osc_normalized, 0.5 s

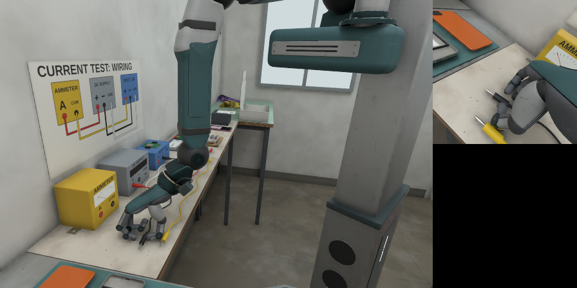R 221 483 -4, -21 18 -96, 66 75 0, 11, tips 17 28 106, 18 65 108, 6 44 74. Base. Camera -238 698 412, 68 -65 -33, -68 -73 4

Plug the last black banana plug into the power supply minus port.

[0.000, 0.000, 0.000, 0.000, 0.000, 0.000, 0.92, 0.000, 0.032, 0.005, 0.004, -0.039, -0.001, 0.000, 0.000, 0.000, 0.000, 0.000, 0.000]
